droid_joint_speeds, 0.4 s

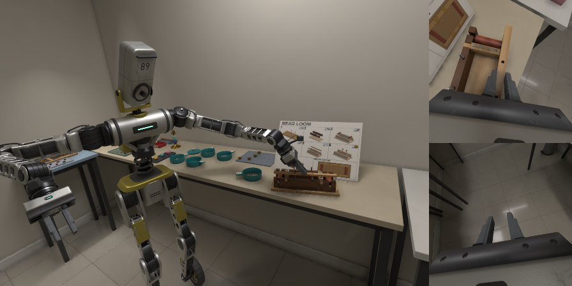R joints 93 99 -96 123 -106 44 19, 439 -396 219, 70 12 -70, 18 -98 0, 29. L joints 52 52 -45 66 40 -62 -140, 612 510 111, 53 32 -79, 51 -86 0, 17. Torso joints 466. Base. Camera 1107 -359 592, -76 57 -31, 63 77 -11

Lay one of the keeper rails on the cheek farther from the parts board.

[0.00, 0.00, 0.00, 0.00, 0.00, 0.00, 0.00, 0.74, 0.03, -0.04, -0.02, -0.09, 0.01, -0.01, -0.07, 1.00, 0.000, 0.000, 0.000, 0.000]
